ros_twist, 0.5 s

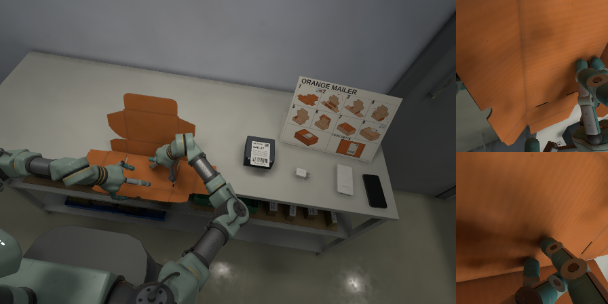R 550 -40 818, 8 55 -83, 8 83 55, 30, tips 0 34 130, 14 11 155, -16 9 155. L 433 2 865, 34 -42 -84, 87 47 12, 104, tips 0 58 147, 54 -33 146, -50 -29 147. Base. Camera 46 -313 1754, 55 0 -84, 13 -99 9

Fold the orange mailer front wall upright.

right_twist: {linear: {x: 0.000, y: -0.001, z: 0.000}, angular: {x: 0.00, y: 0.00, z: 0.00}}
right_gripper: {position: 0.041}
right_thumb: {thumb_x: 0.000, thumb_y: 0.000, thumb_z: 0.000}
right_index: {index_x: 0.001, index_y: 0.003, index_z: 0.001}
right_middle: {middle_x: 0.001, middle_y: -0.002, middle_z: 0.000}
left_twist: {linear: {x: 0.127, y: 0.027, z: 0.031}, angular: {x: 0.05, y: -0.32, z: 0.21}}
left_gripper: {position: 0.087}
left_thumb: {thumb_x: 0.000, thumb_y: 0.000, thumb_z: 0.000}
left_index: {index_x: -0.009, index_y: 0.008, index_z: 0.001}
left_middle: {middle_x: 0.000, middle_y: 0.000, middle_z: 0.000}
cmd_vel: {linear: {x: 0.000, y: 0.000}, angular: {z: 0.000}}
